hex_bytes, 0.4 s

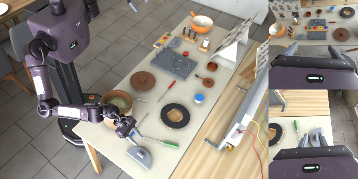R 15 1031 491, 60 70 -37, -52 0 -85, 38. L 46 819 1389, 59 73 -33, -62 15 -77, 110. Base. Camera 1987, 0 78 62, 100 0 0

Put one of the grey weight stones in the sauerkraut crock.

74B8378F57C280083BA78800800800800800800000800800800
